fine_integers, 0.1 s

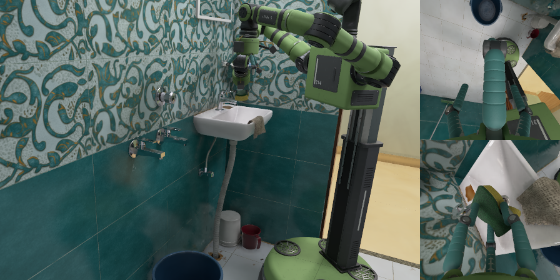R 303 -406 1026, -35 -60 -72, -64 71 -29, 45. L 477 -9 1140, 0 0 -100, 0 -100 0, 102. Camera 1016 1140 1290, -32 -90 -30, -94 33 4
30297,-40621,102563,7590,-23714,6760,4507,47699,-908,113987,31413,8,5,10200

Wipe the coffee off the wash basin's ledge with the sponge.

28773,-41713,102663,7904,-23525,6873,4387,47698,-909,113986,31413,8,5,10200
